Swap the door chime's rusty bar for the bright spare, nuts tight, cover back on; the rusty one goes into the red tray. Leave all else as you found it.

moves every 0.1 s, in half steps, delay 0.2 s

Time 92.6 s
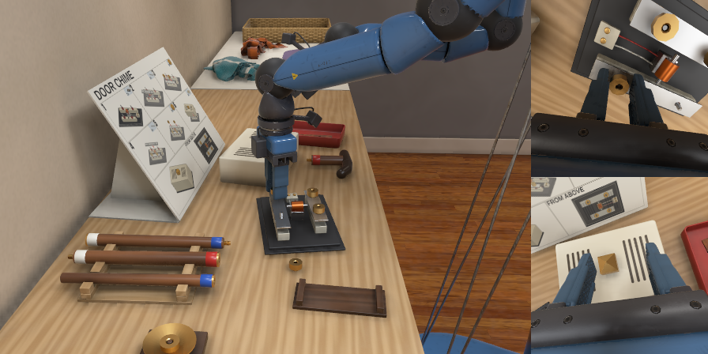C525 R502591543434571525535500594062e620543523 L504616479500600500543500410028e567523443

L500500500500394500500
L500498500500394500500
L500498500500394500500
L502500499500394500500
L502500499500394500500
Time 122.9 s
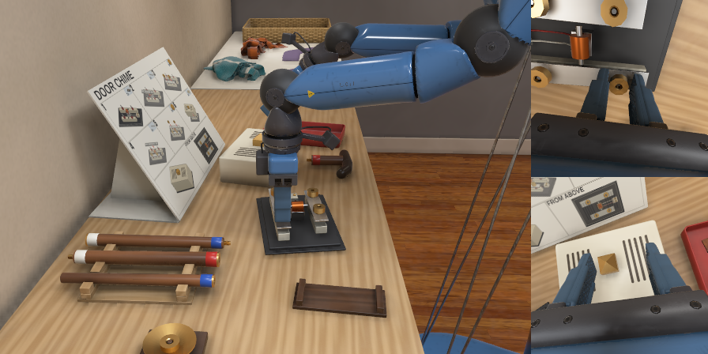C525 R502591543434571525535500594062e620543523 L506616456500600500500500400028e578533430

L500500500500394500500
L500498500500394500500
L502498499500394500500
L502500499500394500500
L500500500500394500500
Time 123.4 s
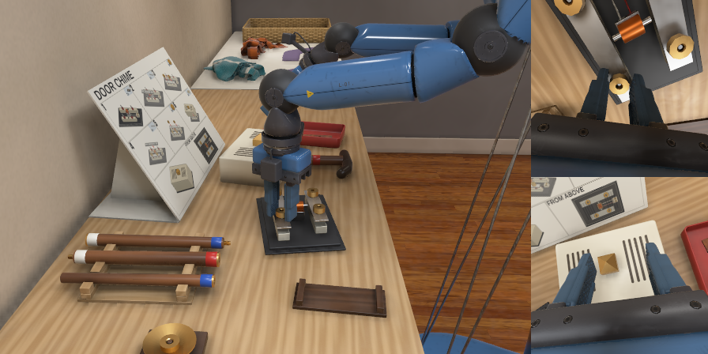C525 R502591543434571525535500594062e620543523 L506616456500600500589500455028e577533430

L498500501501394502500
L500500500501394502500
L502500499500402500500
L500498500500440500500
L500498500500478500500
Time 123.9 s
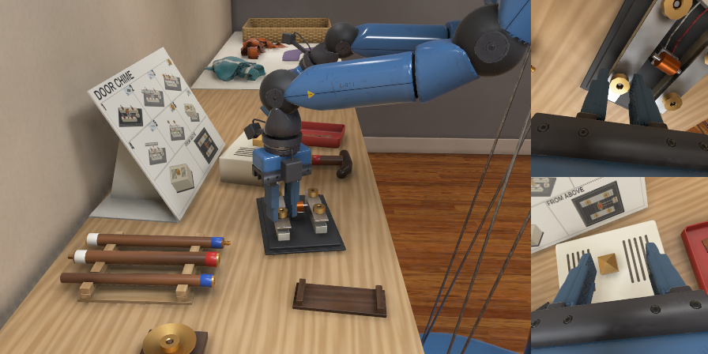C525 R502591543434571525535500594062e620543523 L506616456500600500585500552028e578533429

hold
L500500500500500500472
hold
hold
hold
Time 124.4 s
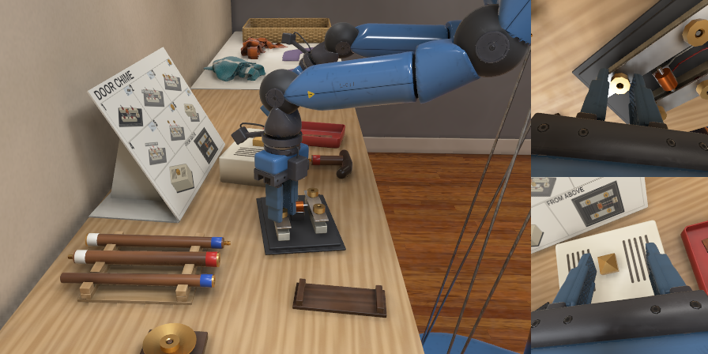C525 R502591543434571525535500594062e620543523 L506616456500600500568500574028e578533429

hold
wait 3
L500500500500546500500
L500500500500592500500
L500500500500606500500
L500500500500606500500
